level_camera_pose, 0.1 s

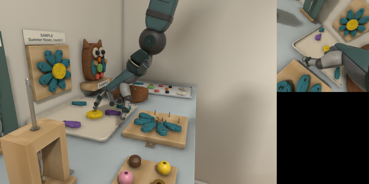R -49 219 508, 12 99 -4, -95 12 29, 58, tips 68 20 113, 21 42 63, 4 144 111. Base. Camera 259, 1 29 96, 100 -3 0
R488555377512599496405512529058t500500500i500500500m500500500 B500500500

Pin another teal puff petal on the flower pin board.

R491555378509599490408512538058i500499501
